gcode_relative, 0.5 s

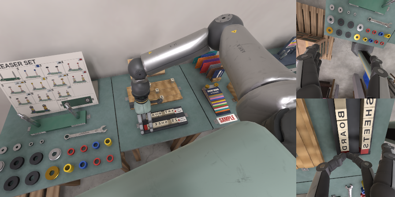R 424 -129 870, -7 1 -100, -98 17 7, 0, tips 0 -7 143, 23 92 138, 0 6 146, -23 95 136. L 346 445 1177, 0 0 -100, 0 -100 0, 126, tips 0 76 145, 23 -74 147, 0 -74 147, -23 -74 147. Base. Head -23 56. Camera 118 -26 1514, 51 -22 -83, -39 -92 0

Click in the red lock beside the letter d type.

T1 G91 G1 X-2.0 Y0.4 Z-6.7 A0.0 B0.0 C0.0 S0.5
T1 M100 (thumb) 0.0 1.1 -0.8
T1 M100 (index) 0.0 -9.0 4.7
T1 M100 (middle) 0.0 -1.5 -1.0
T1 M100 (ring) 0.0 -11.2 6.6
